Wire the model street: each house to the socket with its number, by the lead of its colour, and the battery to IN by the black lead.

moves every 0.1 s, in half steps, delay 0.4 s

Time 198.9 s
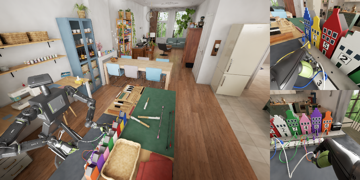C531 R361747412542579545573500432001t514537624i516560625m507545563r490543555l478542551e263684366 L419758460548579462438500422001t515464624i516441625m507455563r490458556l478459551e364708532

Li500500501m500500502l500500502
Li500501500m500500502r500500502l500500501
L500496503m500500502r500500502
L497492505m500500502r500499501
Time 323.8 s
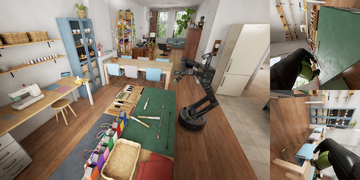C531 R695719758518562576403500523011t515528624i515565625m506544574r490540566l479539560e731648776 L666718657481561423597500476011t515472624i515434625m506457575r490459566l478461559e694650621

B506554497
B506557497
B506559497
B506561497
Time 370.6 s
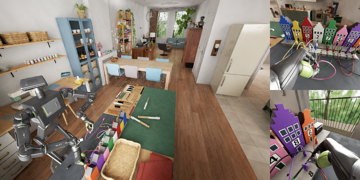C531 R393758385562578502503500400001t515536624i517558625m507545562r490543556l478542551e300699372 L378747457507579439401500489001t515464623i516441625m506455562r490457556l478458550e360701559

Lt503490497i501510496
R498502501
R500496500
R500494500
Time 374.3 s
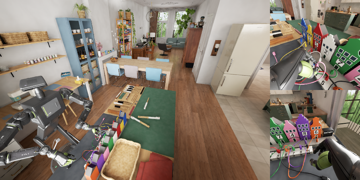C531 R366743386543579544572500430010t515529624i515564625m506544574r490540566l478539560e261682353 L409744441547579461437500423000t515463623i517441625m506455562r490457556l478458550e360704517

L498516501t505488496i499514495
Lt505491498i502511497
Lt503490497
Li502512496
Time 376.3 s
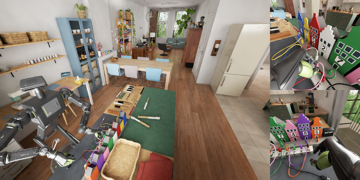C531 R365743387542579545572500431010t515529624i515564625m506544574r490540566l478539560e260682353 L413754438548579462438500422001t514464624i516441625m506455562r490457556l478458550e357706510

hold
hold
hold
hold
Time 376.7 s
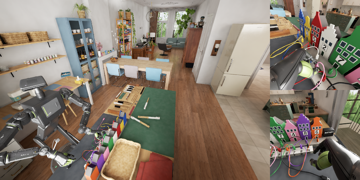C531 R365743387542579545572500431010t515529624i515564625m506544574r490540566l478539560e260682353 L412755439551575458438499422001t514464624i516441625m506455562r490457556l478458550e356708512

L498498501499500498500
hold
L498502501499500498500
L498504501
L497506502
L498506504
L497510505
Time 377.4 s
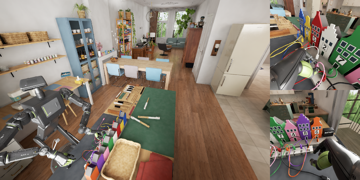C531 R365743386542579545572500431010t515529624i515564625m506544574r490540566l478539560e260682353 L412756439551575458438499422001t514464624i516441625m506455562r490457556l478458550e356709513

L495514504t502487496i502513495
R500498503 L496518501t502484495i503516494
L496518501t502482493i503519493e497502490
L497518502t502479492i503521492
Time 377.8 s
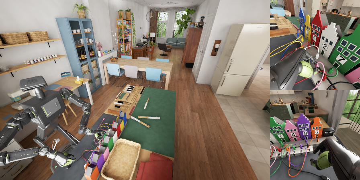C531 R365743386542579545572500431010t515529624i515564625m506544574r490540566l478539560e260682353 L412757439552574458438499422001t514464624i516441625m506455562r490457556l478458550e356709512

L497516502501500502500t502477490i503523490
Lt502474489i504526488
R500498503 L498508501
L498500501
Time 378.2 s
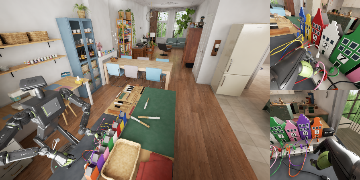C531 R365743387542579545572500431010t515529624i515564625m506544574r490540566l478539560e261682353 L412758439553574458438500422000t516464624i517441625m506455562r490457556l478458550e355710512

L498494501
L500494500
hold
Lt503481493i503519493
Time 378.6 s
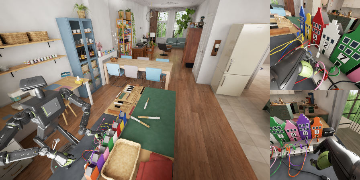C531 R365743387542579545573500431010t515529624i515564625m506544574r490540566l478539560e261682353 L412759439553574458438500422000t515463624i517442625m506455562r490457556l478458550e355710512

Lt502489496i502512496
Lt502488496
hold
Rt500499500i500501500 Lt502490497i502511496m500500501r500500501l501501501
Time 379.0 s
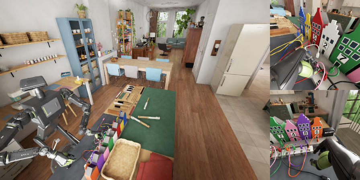C531 R365743387542579545572500431010t515529624i515564625m506544574r490540566l478539560e260682353 L412759439552575458438500422000t514463624i516442625m506455562r490457556l478458550e356710512

Lt502497499i501504498m500500502r500501502l500500503
Lt501505500i499497500m500501507r500501505l501502506
Lt501508500i499494500m500501510r500502505
Lt501508500i499494500l500501503
Lt500505500i499497500m500500505r500500502l500500502
Lt500501500r500500502
Lr500500502l500500502
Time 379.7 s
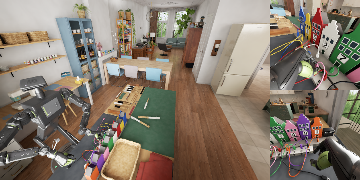C531 R365743387542579545572500431011t515528624i515565625m506544574r490540566l478539560e260682353 L412759439552574458438500422002t514465624i516439625m506456565r490458558l478459554e355710512

L498496504r500500502
Lr500500502
L494488505l501501501
L486480511r500501501
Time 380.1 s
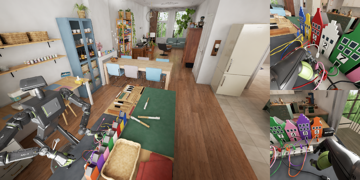C531 R365743387542579545572500431011t515528624i515565625m506544574r490540566l478539560e260682353 L412759439552574458438500422011t515472624i515434625m506457574r490459563l478460558e356710512

R500494503 L478466520r500501501
R498488504 L468454530
R497484502497500502500e504486499 L461446541504502502500e519482541
R497484502491500507500 L458446551511506504500e523476545
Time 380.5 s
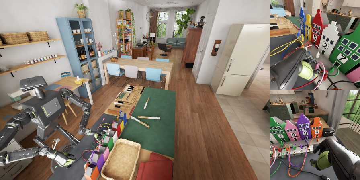C531 R365743387542579545572500431011t515528624i515565625m506544574r490540566l478539560e260682353 L411757439552574458438500422011t515472624i515434625m506457574r490459565l478460559e356709512

R495486504486498514500 L466454560519512505500e523474548
R492492503479498519500 L475470565530516509500e520472548
R492496503473500524500 L486482570540520512500e519468546
R492500503468500530500 L493494572547526514500e518464545
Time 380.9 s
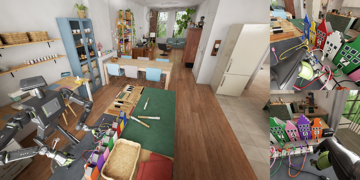C531 R365741386541580543572500431011t515528624i515565625m506544574r490540566l478539560e260681353 L404747446551576459437501422011t515472624i515434625m506457574r490460566l479461560e359708520

R491504505465498533500 L496502572550528514500
R490504503465498533500 L496502572550526514500
R490506503465500533500 L496502572550526514500
R492504503464500531500e573484521 L496502572550528514500
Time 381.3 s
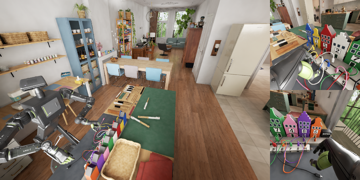C531 R363741386528592529573499432011t515528624i515565625m506544574r490540566l478539560e265678353 L399743460540587473427513433011t515472624i515434625m506457574r490460566l479461560e363701531

R491506505464498531500 L495502571550528514500
R491506505466498532500 L495504571550526514500e505466529
R491508505466500532500 L495504571550526514500e504466528
R491508502464500531500 L495504571550526514500e502470529
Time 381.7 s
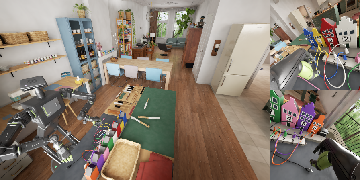C531 R361743385504600503574499433011t515528624i515565625m506544574r490540566l478539560e278675356 L398743476526596501413524457011t515472624i515434625m506457574r490460566l479461560e366695540

R490510503465498533500 L495506571550526514500e501472524
R491510505465498533500 L495508571550528514500
R491510505465498530500 L492508570550528514500
R490512503465500530500 L492508570548526516500
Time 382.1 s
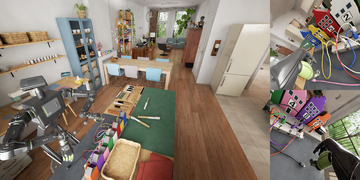C531 R358745384482596477575499434011t515528624i515565625m506544574r490540566l478539560e292673362 L396744493519593532404524484011t515472624i515434625m506457574r490460566l479461560e367687547

R490518500470500529500 L493514562544522514500
R491530502475500523500 L494526553537520511500
R493540501482498516500 L494536538526514507500
R494546499489498511500e524528530 L496542524515508503500
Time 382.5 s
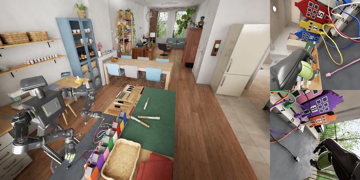C531 R356747384462580453577499436011t515528624i515565625m506544574r490540566l478539560e306674371 L395746509518578560402513512011t515472624i515434625m506457574r490460566l479461560e366682553

R496540498494500505500 L496540511507504502500
R498530501 L497530502e501510489
R498518501 L497518500
hold
